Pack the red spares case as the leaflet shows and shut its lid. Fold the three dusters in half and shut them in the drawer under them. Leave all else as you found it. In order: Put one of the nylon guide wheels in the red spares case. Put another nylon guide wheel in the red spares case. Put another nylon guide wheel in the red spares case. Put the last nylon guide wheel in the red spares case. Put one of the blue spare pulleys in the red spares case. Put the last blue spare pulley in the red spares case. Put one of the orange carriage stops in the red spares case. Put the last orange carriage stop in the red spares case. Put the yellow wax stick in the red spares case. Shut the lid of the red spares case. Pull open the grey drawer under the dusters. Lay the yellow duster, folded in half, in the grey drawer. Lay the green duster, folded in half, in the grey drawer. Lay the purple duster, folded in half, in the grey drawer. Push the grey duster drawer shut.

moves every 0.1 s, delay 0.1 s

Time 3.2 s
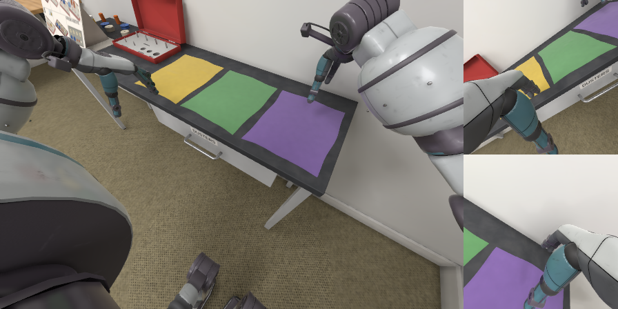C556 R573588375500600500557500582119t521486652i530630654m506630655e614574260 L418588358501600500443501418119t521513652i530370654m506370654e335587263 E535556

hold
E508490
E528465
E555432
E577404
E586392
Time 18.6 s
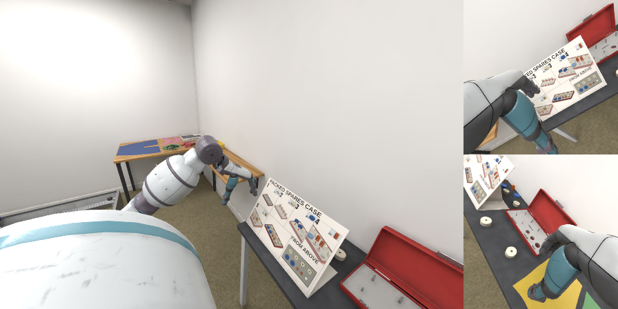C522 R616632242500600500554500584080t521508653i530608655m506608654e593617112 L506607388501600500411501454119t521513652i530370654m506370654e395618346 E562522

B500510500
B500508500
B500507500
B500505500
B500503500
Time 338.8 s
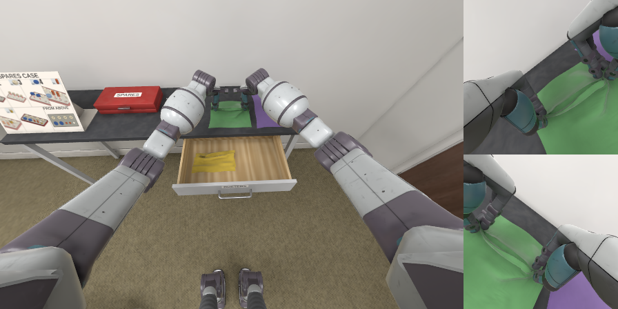C556 R516657440500600501486499599000t522538653i533555653m506558653e583607316 L472659439500600501494501400001t520461653i526442653m506438651e424617308 E498556

R501484497 L501483497
R501486498 L501486497499500500500
R500492499 L501492499
L500498500
hold
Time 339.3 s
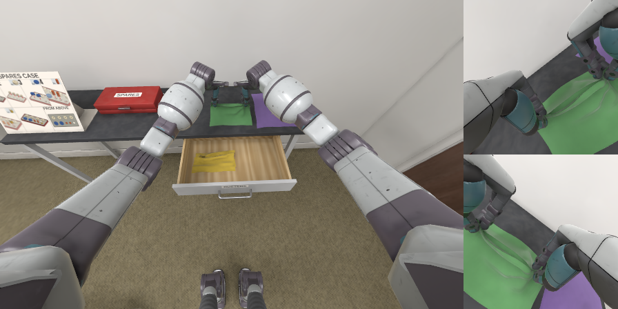C556 R516650439500600500486500599000t522538653i533555653m506558653e584605317 L472652438500600500494500400001t520461653i526442653m506438651e423616309 E498556

hold
hold
R500500500
hold
R500499500
hold
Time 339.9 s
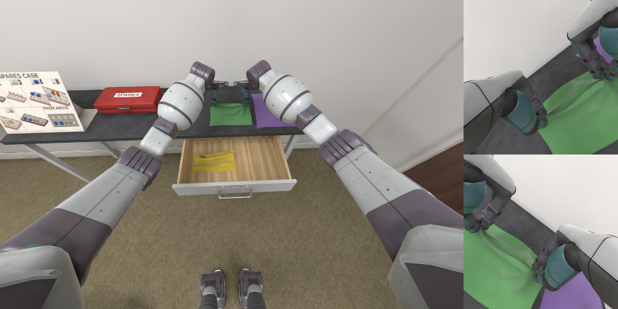C556 R516650439500600500486500599000t522538653i533555653m506558653e584605317 L472652438500600500494500400001t520461653i526442653m506438651e423616309 E498556

R500500500
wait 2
R500496499 L500496499
R500491498 L500491497
R501485496e507494501 L500485496
R501482494e509493501 L501482494
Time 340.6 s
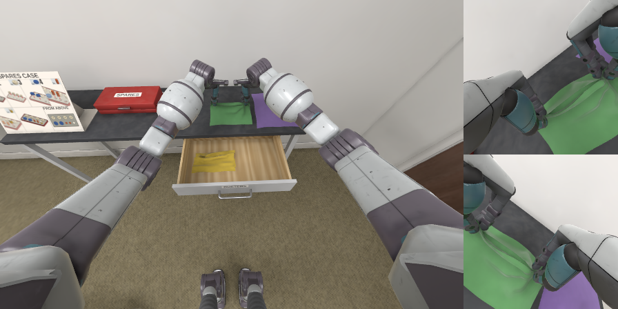C556 R516646438500600500486500599000t522538653i533555653m506558653e586604317 L473648437500600500494500400001t520461653i526442653m506438651e422615309 E498556

R502478493 L501478493
R502476491 L502475491
R504477487 L503476487
R506480483 L506480482e492501497
R509484479 L508484478
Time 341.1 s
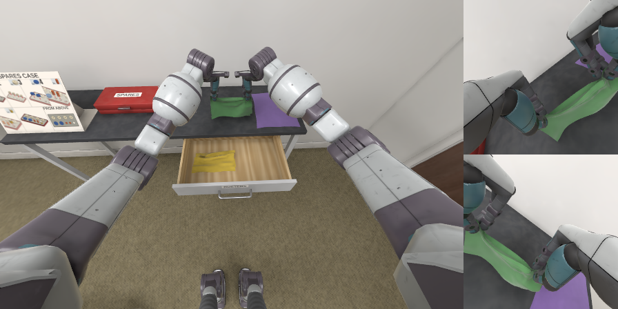C556 R518634432500600501486499599000t522538653i533555653m506558653e592602316 L474636431500600501494501400001t520461653i526442653m506438651e419615308 E498556

R510486478 L510485477
R513491477 L513491477
R515496477 L515496477
R517499477 L517499477
R518500477e525501484 L517500477
